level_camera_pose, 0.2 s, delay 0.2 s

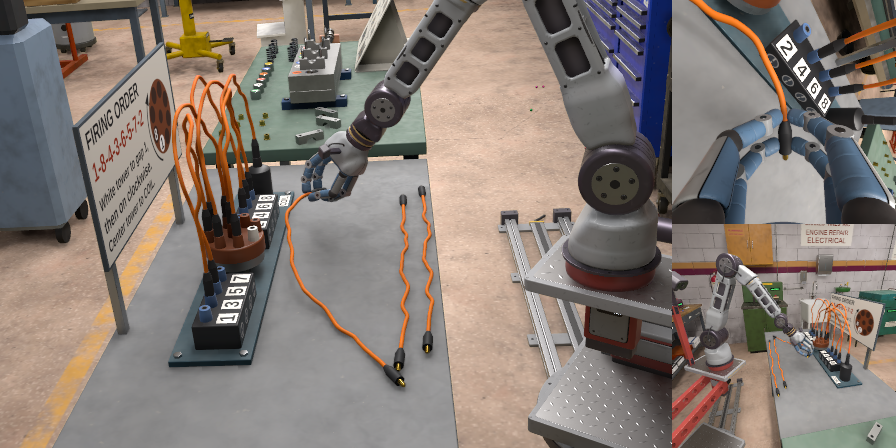R -89 671 1556, -60 77 22, -52 -58 63, 3, tips 19 -8 147, 18 11 147, -18 14 146, -18 -12 146. Base. Camera 773, -3 43 90, 100 8 0
R478668639440577522448442563003t500500500i500500500m500500500r500500500 B500500500

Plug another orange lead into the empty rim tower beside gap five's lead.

R465660627418555515480446582000t500527484i500462475m500464478r500535479
